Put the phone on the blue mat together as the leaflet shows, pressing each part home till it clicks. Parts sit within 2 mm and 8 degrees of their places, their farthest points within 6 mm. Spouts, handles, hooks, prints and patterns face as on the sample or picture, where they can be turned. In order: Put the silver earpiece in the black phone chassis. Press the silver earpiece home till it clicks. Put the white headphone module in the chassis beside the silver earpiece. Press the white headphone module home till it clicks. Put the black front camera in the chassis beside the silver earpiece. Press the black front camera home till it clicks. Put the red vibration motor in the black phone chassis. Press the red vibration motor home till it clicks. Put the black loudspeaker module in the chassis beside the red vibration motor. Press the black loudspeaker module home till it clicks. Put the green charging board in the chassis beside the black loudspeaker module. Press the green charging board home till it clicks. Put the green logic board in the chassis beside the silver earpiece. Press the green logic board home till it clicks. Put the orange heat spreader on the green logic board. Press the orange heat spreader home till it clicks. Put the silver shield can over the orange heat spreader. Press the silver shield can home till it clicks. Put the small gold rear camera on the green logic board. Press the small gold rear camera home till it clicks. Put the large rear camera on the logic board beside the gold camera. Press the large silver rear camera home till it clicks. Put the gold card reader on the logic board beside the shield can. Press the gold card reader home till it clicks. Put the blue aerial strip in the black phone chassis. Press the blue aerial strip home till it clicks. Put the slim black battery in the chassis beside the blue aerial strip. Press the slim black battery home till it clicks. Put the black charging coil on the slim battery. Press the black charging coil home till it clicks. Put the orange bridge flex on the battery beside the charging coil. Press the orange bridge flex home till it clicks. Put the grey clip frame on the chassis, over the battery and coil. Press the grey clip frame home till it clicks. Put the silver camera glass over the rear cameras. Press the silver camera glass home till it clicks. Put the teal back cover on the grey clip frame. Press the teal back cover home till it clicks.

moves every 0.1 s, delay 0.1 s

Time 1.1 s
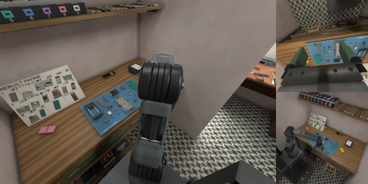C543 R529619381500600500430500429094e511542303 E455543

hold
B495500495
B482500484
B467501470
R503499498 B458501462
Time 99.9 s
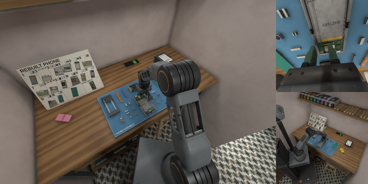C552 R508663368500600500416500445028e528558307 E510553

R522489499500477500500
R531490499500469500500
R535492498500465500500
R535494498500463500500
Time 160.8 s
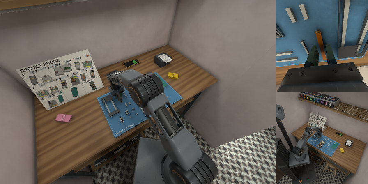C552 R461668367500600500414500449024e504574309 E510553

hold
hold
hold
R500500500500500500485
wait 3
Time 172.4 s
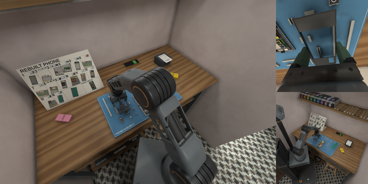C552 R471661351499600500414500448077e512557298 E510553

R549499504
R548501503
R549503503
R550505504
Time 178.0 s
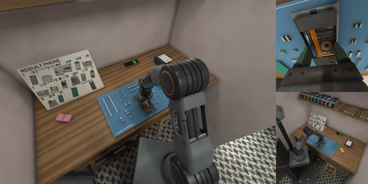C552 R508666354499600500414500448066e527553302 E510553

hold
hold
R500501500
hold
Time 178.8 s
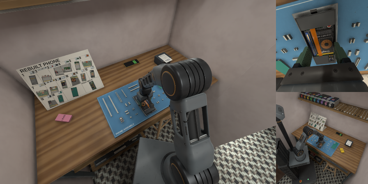C552 R508663353500600500414500448066e528551299 E510553

R482490485
R471491477
R465493471
R463495469
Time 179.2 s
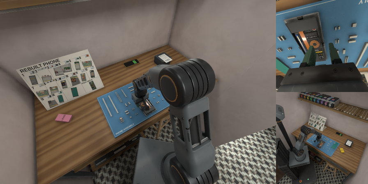C552 R497659344500600500414500448032e524548293 E510553

R463498469
R463501469
R463504469
R463507469
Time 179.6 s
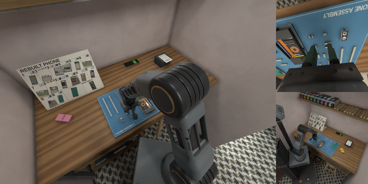C552 R481659331500600500414500448032e517547287 E510553

R468509473
R479511483
R489509491
R496504497
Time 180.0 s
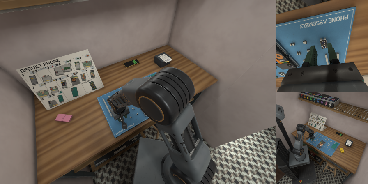C552 R471663322500600500414500448032e511549285 E510553

hold
hold
hold
hold
R500505500
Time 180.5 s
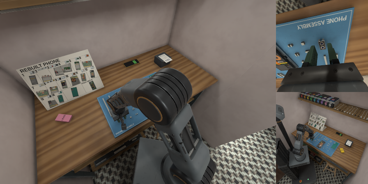C552 R471663322500600500414500448032e511549285 E510553

R500509500
R499510500
R500509500
R500507500
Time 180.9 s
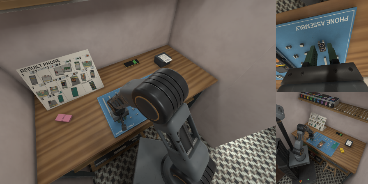C552 R471667322500600500414500448032e509551287 E510553

R500505500
hold
hold
hold
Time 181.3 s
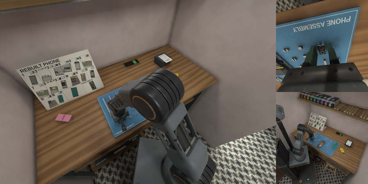C552 R471669322500600500414500448032e509552287 E510553

R500500500500501500484
hold
hold
hold
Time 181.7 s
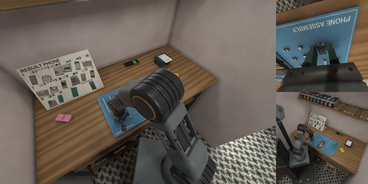C552 R471669322500600500414500449025e508552287 E510553

hold
hold
R501497500
R501492500500500500496
R503488504
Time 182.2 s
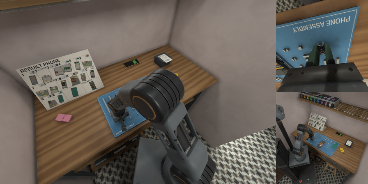C552 R471668322500600500414500449019e509551287 E510553

R506486510
R512487519
R520489530
R524491538
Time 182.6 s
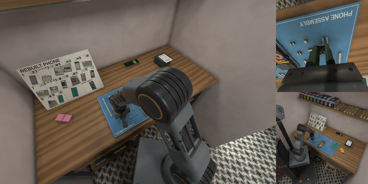C552 R476662330500600500414500449019e514549288 E510553

R525494539
R526496539
R526499539
R526502539
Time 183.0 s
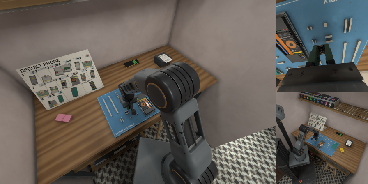C552 R486660345500600500414500449019e519551295 E510553

R525504539
R522506533
R516507523
R508506511
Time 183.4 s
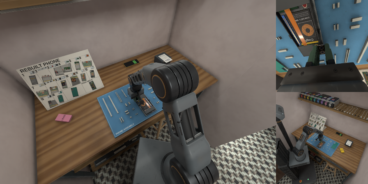C552 R496662361500600500414500449019e522556303 E510553

R502503504
hold
hold
hold
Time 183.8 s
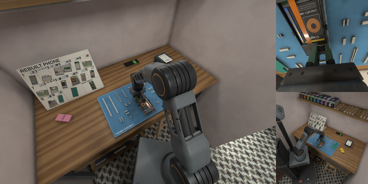C552 R497663362500600500414500449019e522557304 E510553

R500503500500499500500
R500505500
R500506500
R500505500
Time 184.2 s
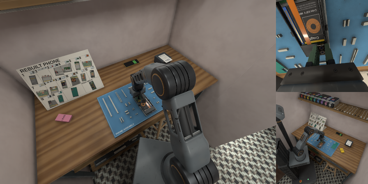C552 R497665362500600500414500448019e522558305 E510553

R500504500
R500502500
hold
hold
R500500500500500500510
R500500500500500500505
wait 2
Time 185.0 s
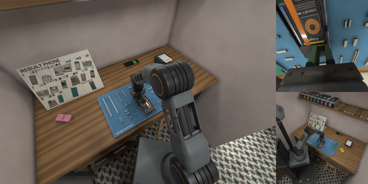C552 R497666362500600500414500448019e522558305 E510553

hold
hold
R500498500
R500496500
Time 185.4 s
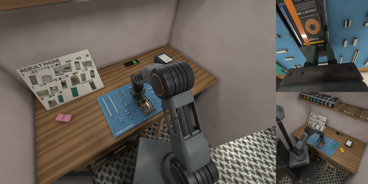C552 R497666362500600500414500448024e522558305 E510553

R499495499
R496496497
R493498495
R491501494
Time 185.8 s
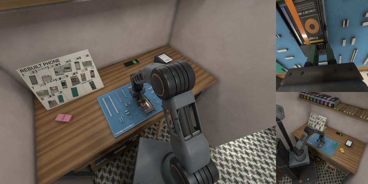C552 R496664361500600500414500448024e521557304 E510553

R493502496
R497503498
R499503500
R500504500
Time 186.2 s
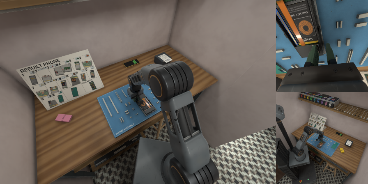C552 R493665360500600500414500448024e520558304 E510553

R500506500
R500508499
R501510499
R501511499
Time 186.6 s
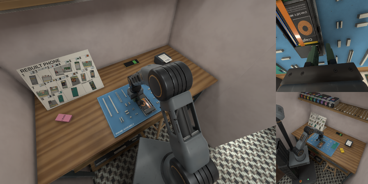C552 R493666360500600501414501448024e520558305 E510553

R501513499
R501515499
R501516499
hold
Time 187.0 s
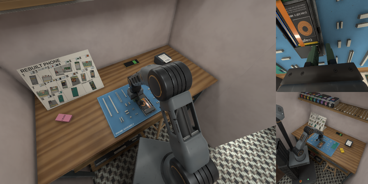C552 R493666361501600501414501448024e520558305 E510553

R500512499
R500504500
R500500500
hold
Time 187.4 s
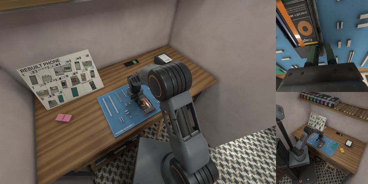C552 R493665360501600500414501448024e520558304 E510553

hold
R500496500500500500540
R501492501500500500540
R506490505500500500540
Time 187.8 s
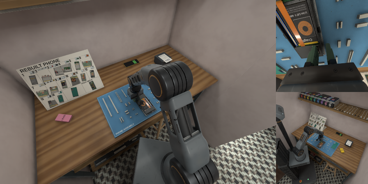C552 R493664360501600500414501448025e520557303 E510553

R512491511500500500540
R522491520500500500540
R530492527500500500539
R534494530
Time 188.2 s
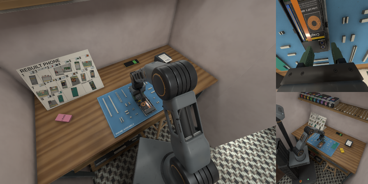C552 R500660366500600500414500448061e525557306 E510553

R534495530
R534496530
R534498530
R535500531
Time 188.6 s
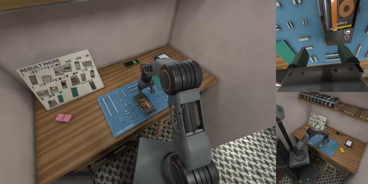C552 R515658379500600500414500448086e532562312 E510553

R534502530
R534504530
R534506530
R534507530
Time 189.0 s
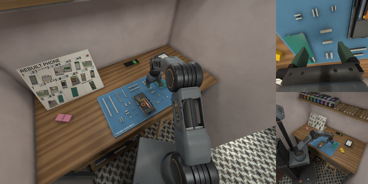C552 R530659392500600500414500448086e538570320 E510553

R533508529
R524509521
R515509513
R506506506
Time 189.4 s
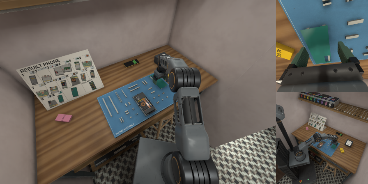C552 R542663403500600500414500448086e543581325 E510553

hold
R500500500
hold
hold
R498501503
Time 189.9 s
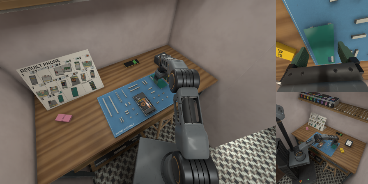C552 R543664404500600500414501448086e544581326 E510553

R496503507
R494505510
R493507510
R495507507500500501500
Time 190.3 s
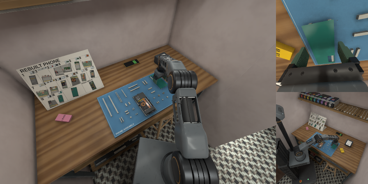C552 R540666408500600500414500448086e542587328 E510553

R497507505
R499506503
R499505501
R499503500
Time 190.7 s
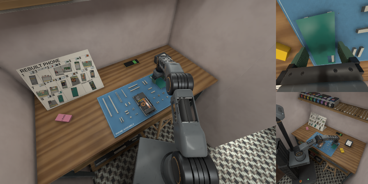C552 R540668409500600500414500448086e542590329 E510553

R500501500
hold
hold
R500500500500500500485
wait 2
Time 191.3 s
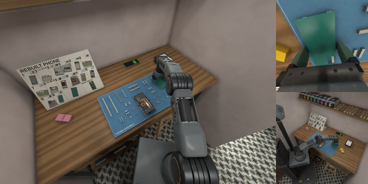C552 R539669409500600500414500448086e542591329 E510553

hold
hold
hold
R500497500
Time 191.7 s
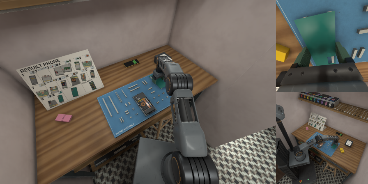C552 R539669409500600500414500448074e542591329 E510553

R500492500500500500496
R498488496
R494487489
R488488478
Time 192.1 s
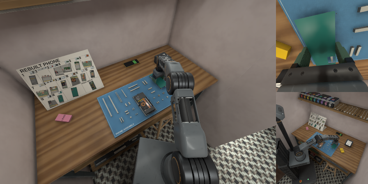C552 R538665407500600500414500448074e542586327 E510553

R481489465
R476491457
R475493455
R475495455
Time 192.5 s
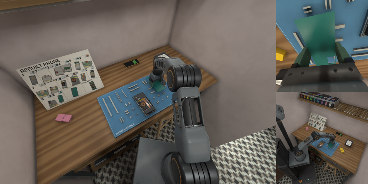C552 R529661390500600501414500448074e537568318 E510553

R475497455
R475499455
R474501455
R474503455
